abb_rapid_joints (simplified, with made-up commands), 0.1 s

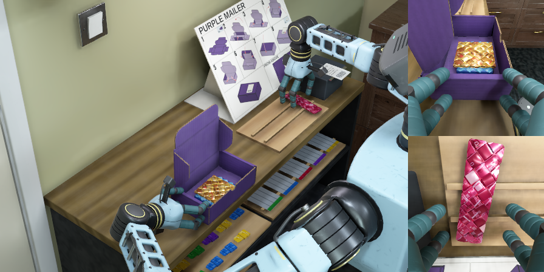R joints 78 37 -73 33 76 -87 -100, 601 -436 835, 0 0 -100, -8 100 0, 68, tips 18 -42 131, 19 42 131, -19 42 131, -19 -42 131. L joints 33 54 -44 91 123 -60 10, 487 140 851, 9 -90 -43, -100 -9 0, 60, tips 19 38 131, 19 -38 131, -19 -38 131, -19 38 131. Torso joints 632. Base. Camera -275 907 1879, 54 -58 -61, -73 -69 1
T_ROB_R: MoveAbsJ [77.6,37.2,-72.6,33.1,76.3,-87.0,-99.8], v10, fine, tool0;
T_ROB_R: g_MoveTo 68.0;
T_ROB_R: Set_thumb [18.5,-42.3,131.1];
T_ROB_R: Set_index [18.6,41.9,131.3];
T_ROB_R: Set_middle [-18.6,42.0,131.3];
T_ROB_R: Set_ring [-18.6,-42.2,131.3];
T_ROB_L: MoveAbsJ [33.0,53.9,-44.4,91.1,123.4,-60.4,9.9], v10, fine, tool0;
T_ROB_L: g_MoveTo 59.9;
T_ROB_L: Set_thumb [18.5,38.1,131.1];
T_ROB_L: Set_index [18.6,-38.0,131.2];
T_ROB_L: Set_middle [-18.6,-37.9,131.2];
T_ROB_L: Set_ring [-18.6,38.0,131.0];
Set_torso [631.7];
Set_base [0.0,0.0,0.0];

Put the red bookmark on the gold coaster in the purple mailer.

T_ROB_R: MoveAbsJ [76.9,36.6,-72.5,32.0,76.1,-86.0,-100.2], v80, fine, tool0;
T_ROB_R: g_MoveTo 68.6;
T_ROB_R: Set_thumb [18.5,-41.7,131.1];
T_ROB_R: Set_index [18.6,41.7,131.2];
T_ROB_R: Set_middle [-18.6,42.4,131.3];
T_ROB_R: Set_ring [-18.6,-41.9,131.3];
T_ROB_L: MoveAbsJ [33.2,53.5,-45.2,90.7,122.2,-60.4,9.9], v60, fine, tool0;
T_ROB_L: g_MoveTo 66.8;
T_ROB_L: Set_thumb [16.3,43.3,131.3];
T_ROB_L: Set_index [18.6,-38.3,131.4];
T_ROB_L: Set_ring [-18.6,38.7,131.0];
